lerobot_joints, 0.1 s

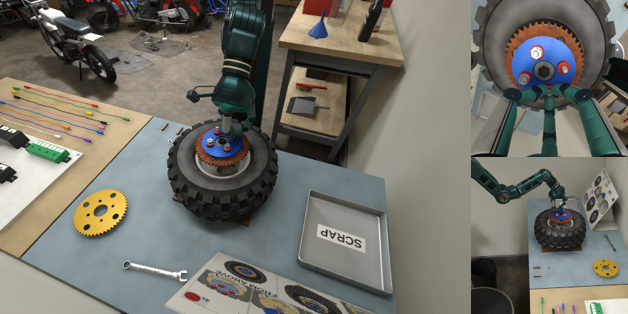R joints -12 28 83 -13 -74 -161, 588 83 218, -1 0 -100, -99 14 1, 7, tips 0 -12 151, 10 6 152, -11 6 151. Torso joints 835. Base. Camera 995 174 615, -63 -13 -77, -22 98 1
{"j1.pos": -12.0, "j2.pos": 28.2, "j3.pos": 83.5, "j4.pos": -13.2, "j5.pos": -74.1, "j6.pos": -160.8, "grip.pos": 5, "thumb_x.pos": 0.0, "thumb_y.pos": -12.0, "thumb_z.pos": 151.4, "index_x.pos": 9.7, "index_y.pos": 5.6, "index_z.pos": 151.5, "middle_x.pos": -10.7, "middle_y.pos": 6.2, "middle_z.pos": 151.4, "t1.pos": 834.8, "forward.pos": 0.0, "left.pos": 0.0, "turn_left.pos": 0.0}

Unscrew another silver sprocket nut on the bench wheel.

{"j1.pos": -11.4, "j2.pos": 27.7, "j3.pos": 84.4, "j4.pos": -9.5, "j5.pos": -73.3, "j6.pos": -166.4, "grip.pos": 0, "thumb_x.pos": 0.0, "thumb_y.pos": 1.0, "thumb_z.pos": 144.4, "index_x.pos": -7.2, "index_y.pos": -4.4, "index_z.pos": 140.6, "middle_x.pos": 6.3, "middle_y.pos": -3.8, "middle_z.pos": 140.4, "t1.pos": 834.9, "forward.pos": -0.1, "left.pos": 0.0, "turn_left.pos": 0.0}
